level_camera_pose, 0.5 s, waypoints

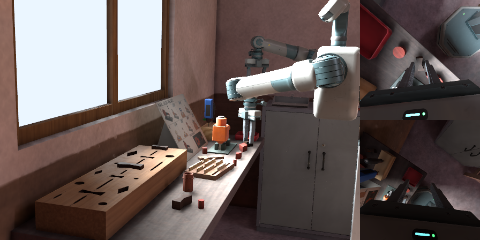R 441 239 2559, 0 100 0, 99 0 13, 73. L 373 495 2305, 0 100 0, 53 0 -85, 35. Base. Camera 528, 0 17 99, 100 -2 0
R610560890500600500599500513073 L593624826500600500553500415035 B500500500

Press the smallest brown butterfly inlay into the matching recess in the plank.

L593624826500600500553500415000
